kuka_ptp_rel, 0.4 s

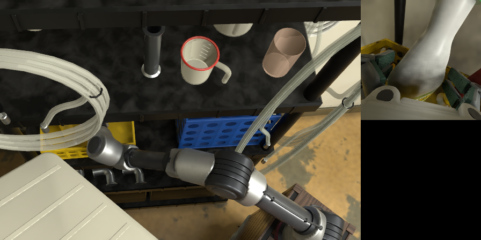R joints -19 49 81 -98 46 126, 1122 39 108, 80 -48 -37, -51 -86 0, 112. Camera 592 395 1458, 16 -34 -93, -78 -62 9

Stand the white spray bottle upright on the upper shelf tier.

PTP_REL {A1 0.14, A2 0.67, A3 -0.41, A4 -0.19, A5 0.01, A6 0.19}
